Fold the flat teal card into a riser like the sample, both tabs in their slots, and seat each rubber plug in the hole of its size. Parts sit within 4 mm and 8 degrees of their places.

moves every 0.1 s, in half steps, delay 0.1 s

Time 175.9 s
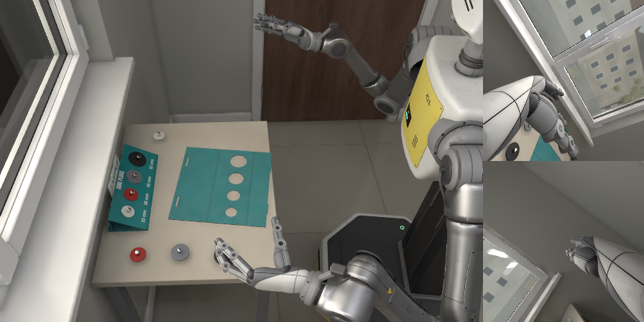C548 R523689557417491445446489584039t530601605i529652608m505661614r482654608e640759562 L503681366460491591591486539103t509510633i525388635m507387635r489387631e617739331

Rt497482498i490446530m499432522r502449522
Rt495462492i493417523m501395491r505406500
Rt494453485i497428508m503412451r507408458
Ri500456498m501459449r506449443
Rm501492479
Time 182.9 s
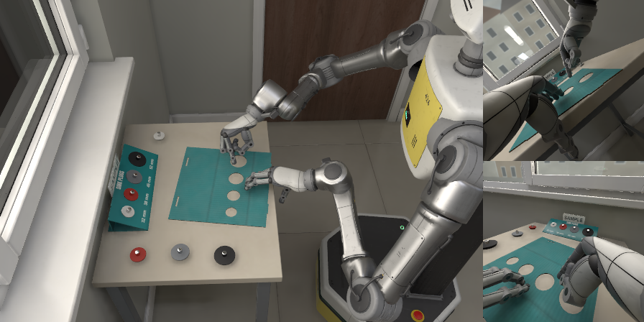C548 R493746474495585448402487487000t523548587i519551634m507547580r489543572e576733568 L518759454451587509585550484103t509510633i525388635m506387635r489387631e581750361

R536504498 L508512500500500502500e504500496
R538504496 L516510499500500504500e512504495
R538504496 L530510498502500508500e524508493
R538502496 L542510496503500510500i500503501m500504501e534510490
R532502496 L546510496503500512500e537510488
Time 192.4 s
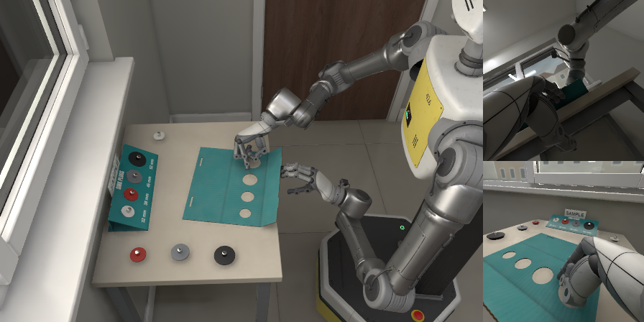C548 R503753473493584447402485490000t522547587i519549634m507547580r489543572e586740569 L536765469406529519529596494086t510500634i525398635m506398635r489397631e594760372

R500496502500500498500i499501500e494492506 L498496500502500504500t502491500i500511500m500510500r500509500
R496480504498500500500e491486511 L498494500502500504500t502490500i500510500m500510500r500510500
R481470517490500503500 L500492500500500504500t502489500m500510500r500511500
R458476538482500503500i500502501 L502492500500500504500t501491500i500506500m500505500r500505500
R437488557476500501500 L502494500500500504500t500497500i500505500m500505500r500505500
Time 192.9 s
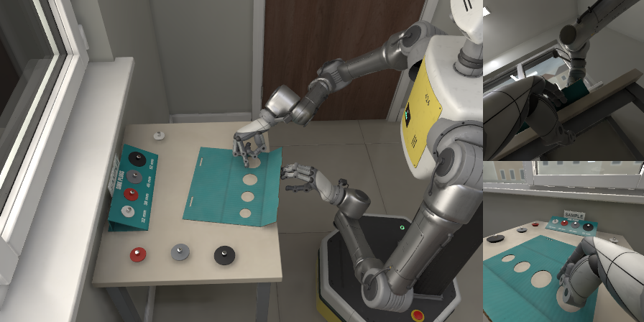C548 R502750474493583445402485490000t522547587i519549633m507547580r489543572e585738571 L536764469406527519526596495059t512487634i525412635m506412635r489411631e593760372

R423496566472500503500 L500496500500500504500t500498500r500504500
R422500568470500504500i500502501 L498494500502500504500t500493500i499504500m500503500
R423502566470500504500 L500494500502500504500t500501500i500501500m500501500r500501500
R437506555474502503500 L500494500500500504500t500497500i500502500m500501500
R460514536484502503500 L500494498500500504500t500502500i500499500
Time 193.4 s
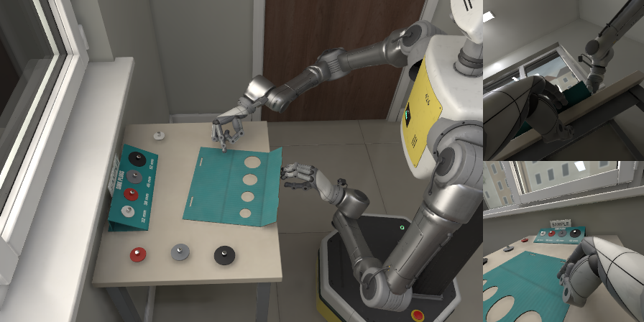C548 R483748489492568427402481493000t522547587i519551634m507547580r489543572e584730579 L535763469405523519523597496046t514480634i525418635m506417635r489416632e593760373

R483520519492502502500 L500494498500500504500
R496522506i499501500 L500494498502500504500
R500522502 L500494500502500504500
R502520500 L500492500500500504500
R502516500i500502501 L500494500500500504500
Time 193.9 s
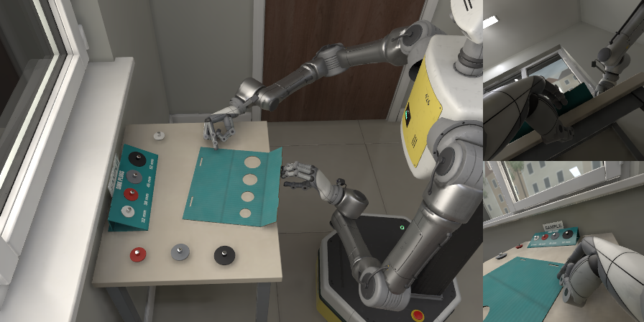C548 R478753494491561422402479495000t522547587i519550634m507547580r489543572e583728580 L535761469404520520520598496048t513481634i525417635m506417635r489416632e592759373

R502516500i500502501 L500494498500500504500
R502518500502500498500
Ri499503501 L498498498500500502500
Ri499504501
L500500500
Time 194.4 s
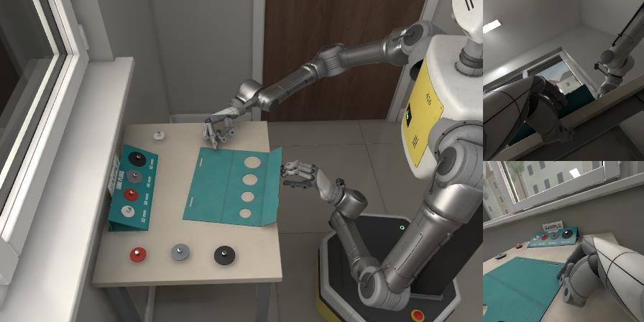C548 R477754495490561421402478496000t522547587i519549634m507547580r489543572e583728580 L535760469403517520517599496048t513481634i525417635m506417635r489416632e591759373

Ri498504501
R504518500 L500496500
R504524500 L496492500
R502526500i498505502 L492480500500500496500
L488462501500500492500e485492491
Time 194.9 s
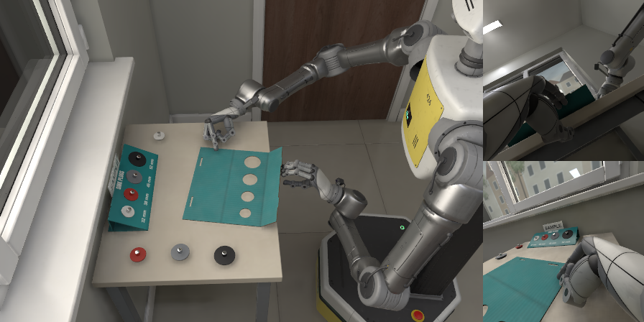C548 R477753494490560421403478496000t522547587i519549633m507547580r489543572e583728580 L535759469403517520517599496048t513481634i525417635m506418635r489416632e591759373

Ri498506502 L482444501497500486500
Ri498506502 L474432501497500482500m500499500
Ri498507502 L466428502495500480500
Ri498508502 L460430504495502480500m500497500
R504526500 L452436505497502480500m500496501e470490510
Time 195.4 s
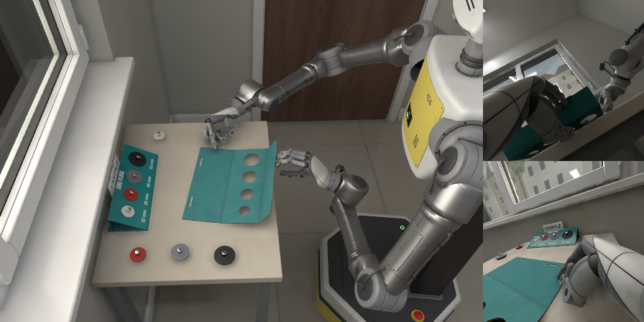C548 R477753494490560421403478496000t522547587i519549634m507547580r489543572e583728580 L530746469406530519529595494047t513481634i525417635m506419635r489416631e588757371

L446440505497500482500e463490518
L442444507497500480500e461490524
Ri497509503 L438448507495500478500i501498501m501496501e459488528
L432456506495500476500e454484531
L428464508495498474500m501496502e448480533
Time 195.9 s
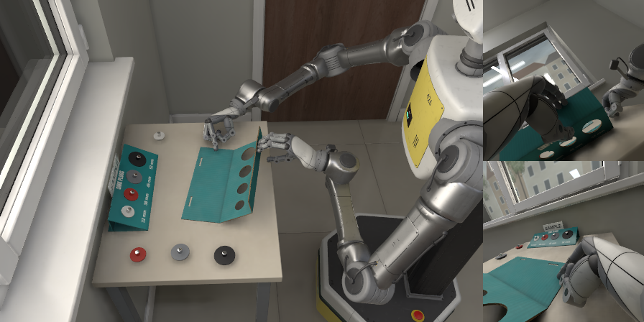C548 R477753494490560421403478496000t522547587i519550634m507547580r489543572e583728580 L516732471414548518547588490047t513481634i525418635m506418635r489416631e579755376

Ri498507502 L424470508495500472500i500499500e444476535
Ri498506502 L422478508494500468500e442470535
L422486508494500466500i500501500m500499501e440468535
L422494508492500464500e440462535
Ri498508502 L426504508492500462500m499501500e444462535
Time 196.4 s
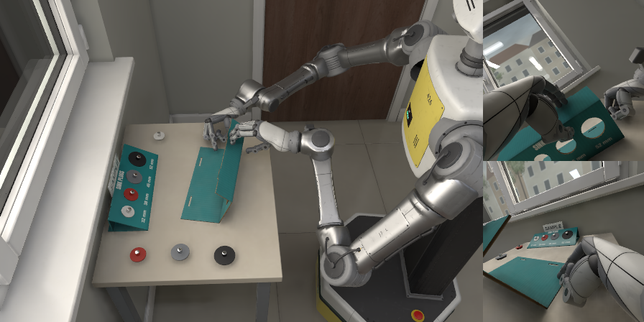C548 R477753495490560421403478496000t522547587i519551634m507547580r489543572e583728580 L498725473429569515567573486050t513481634i525416636m507414636r489416631e565748384

Ri497509502 L434508508492500462500m499503500e450462535
L444514505492500462500m499504499e456464532
Ri497510503 L448518505492498460500m499506499e460464532
L452522503492498460500i499500499m499507499
Ri497511503 L456526502492498460500m500507499
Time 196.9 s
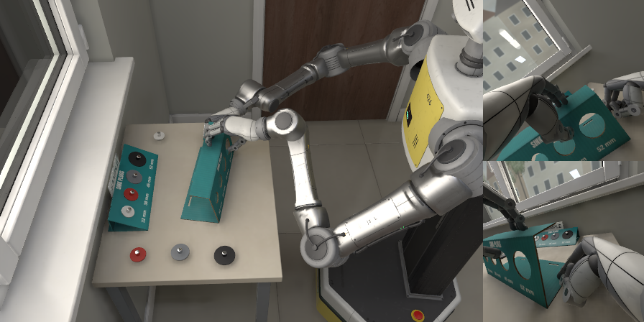C548 R477753494490560421403478496000t522547587i519550634m507547580r489543572e583728580 L483728475455589509587546482051t513482634i526416636m506412636r489416631e552738393

Ri497510503 L460532502492500462500i499502499m500508499
L464536504492500462500i500502500m500509499
Ri497509502 L470538502492500462500
Ri498508502 L478538501492498466500m500510498
Ri497509503 L486538501494498468500
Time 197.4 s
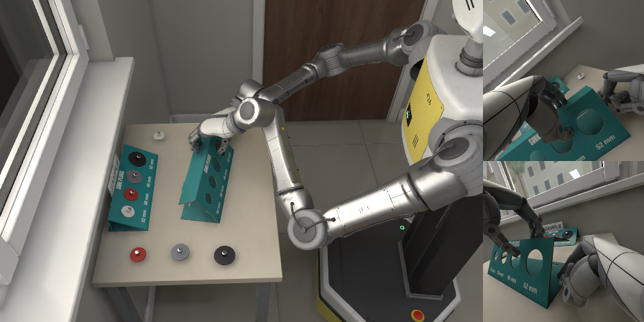C548 R477753495490560421403478496000t522547587i519551634m507547580r489543572e583728580 L474734476486599503597514479051t513482634i525416635m506413636r489416631e544730401

L492534498494498470500i500503500m500510498
L498526498495500474500m500510498
Ri497508502 L502520498495500480500
Ri497509503 L502514498495500486500i500503501
Ri497508502
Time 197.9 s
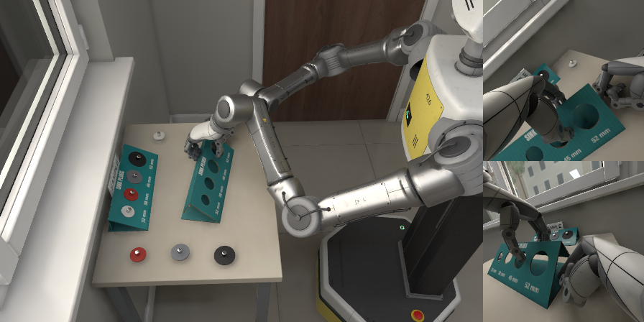C548 R477753495490560421403478496000t522547587i519551634m507547580r489543572e583728580 L473740476509600499597491479047t513482634i525417635m506419635r489416631e541725407

Lm500505500
Lm500504500
Ri497509503
Ri498508502 L502512498m500503500
L498516498500500500500i500503499
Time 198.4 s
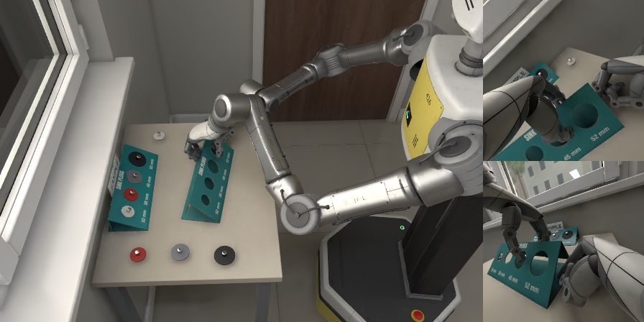C548 R477753495490560421403478496000t522547587i519552634m507547580r489543572e584728580 L473741476511599497597488479047t513482634i525417636m506419635r489416631e540724408

Ri498506502 L494520498m500502501
L490522497502500502500
Ri498504502 L488524499m500501500
Ri498503500 L488526499500500504500i499501500m500501500
L492526498500500504500t500497500m500501499
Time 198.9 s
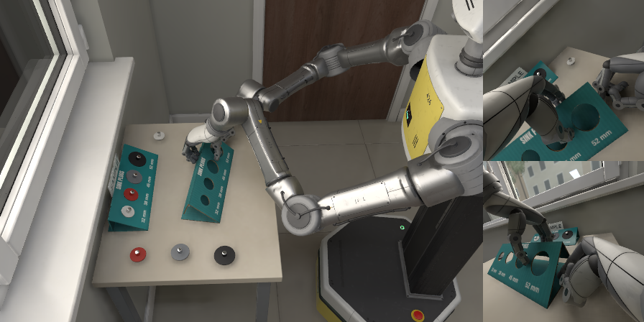C548 R477753495490560421403478496000t522547587i519551634m507547580r489543572e584728580 L471744476510599498597489479050t513484634i525417635m506418636r489416631e541725407

Ri498505501 L500524496500500506500m500501499
Ri497508502 L504524496500500508500t501496500i500504499
Ri499501501 L504522496500500508500m500504499r500503500e509516483
Ri498505502 L504518498502498506500t500494500i500507499m500506499r500506500
Ri500498500 Lt500494500
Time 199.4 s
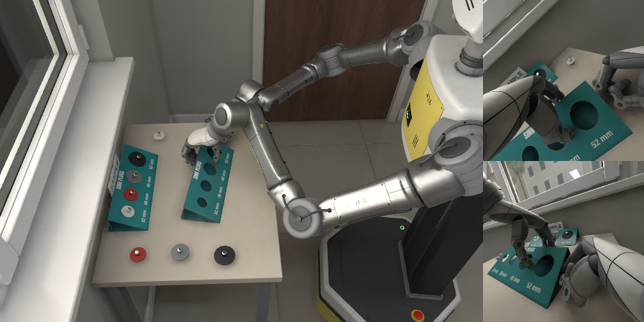C548 R477753495490560421403478496000t522547587i519552634m507547580r489543572e583728580 L470746476506600499597494478052t513483634i525414635m507415636r489418632e542727406

Ri499500500 L502518498500500502500t500493500r500501500
Ri499498499 Lt500493500r500502499
Ri500497499 Lt500493500
Li501509501m500510500r500511499
Ri500496498
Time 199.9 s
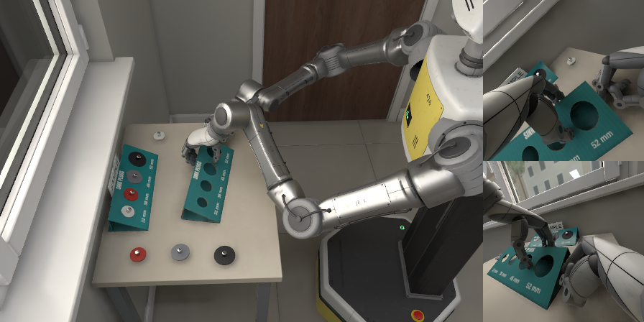C548 R477753494490560421403478496000t522547587i519550634m507547580r489543572e583728579 L470746476506600499597494478052t513483634i525415635m507416636r489419631e541727406

Ri500496498 Lr500509500
Lr500508499
Ri500497499
Ri500496498
Ri500495498
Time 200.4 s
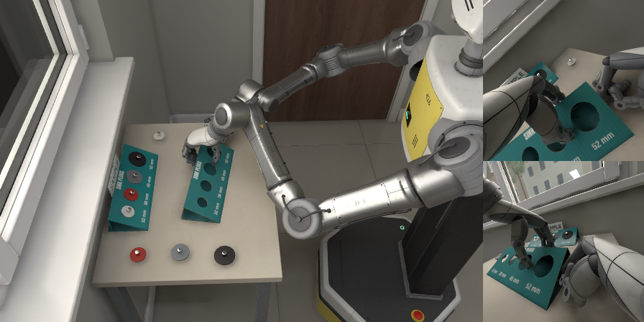C548 R477753494490560421403478496000t522547587i519550634m507547580r489543572e583728579 L469746476505600499598495479050t513484634i526417637m507418637r489422632e541727406

Ri501494497
hold
Ri501493497
Ri501494498
Ri501493497
Ri502491496
Ri501490495 L506520496500500502500
L508518496
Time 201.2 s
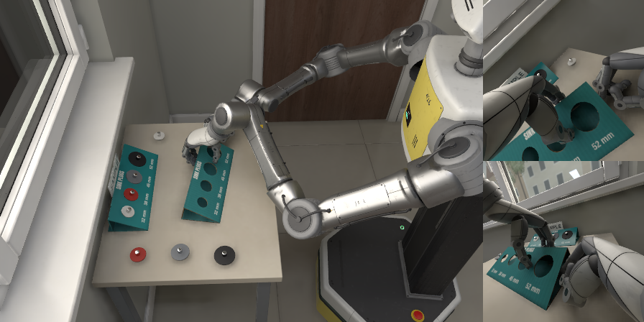C548 R477754495490560421403478496000t522547587i520549634m507547580r489543572e583729579 L469746477505600499598495479050t513485634i526417637m507418637r489422632e542727406

Ri502489495 L510518495500500504500
hold
L508518496500500504500
L508518496502498506500
hold
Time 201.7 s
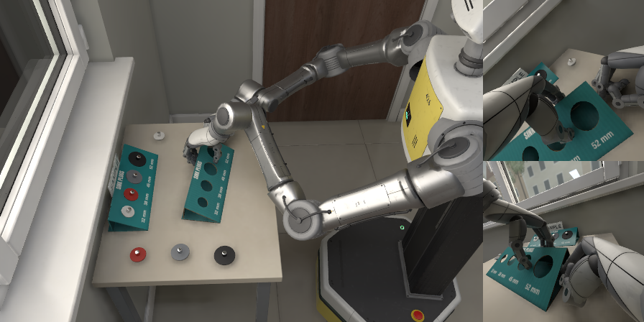C548 R477753494490560421403478496000t522547587i519548633m507547580r489543572e583729579 L470746476504600499598496478049t513483634i526417637m507419637r489422632e542727405

hold
L506520498
Li500507500
Li500508500
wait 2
L504522498500500502500
L504524498
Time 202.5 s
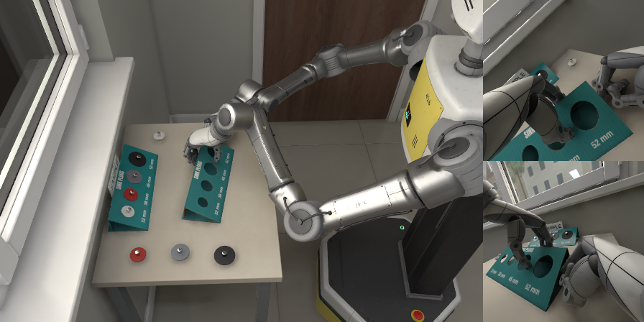C548 R477753494490560421403478496000t522547587i519547633m507547580r489543572e583729579 L470746476503600500598497479048t513483634i526418638m507419637r489422632e542728405

L504526498
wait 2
L506526496
L508526496500500504500
L508526496500500506500
L510526495
